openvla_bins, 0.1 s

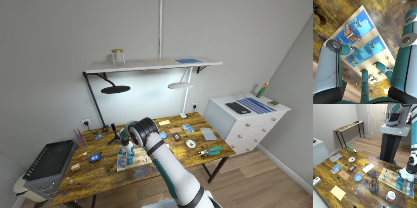R -246 437 919, 0 83 56, 97 -13 19, 60, tips 0 -38 140, 113 -37 129, 22 31 140, -22 31 139, -111 -36 131. Base. Camera 943, 0 -83 -56

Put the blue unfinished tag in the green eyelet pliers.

129 130 129 128 128 128 97 128 128 128 128 128 128 128 128 128 128 128 128 128 128 128 128 128 128
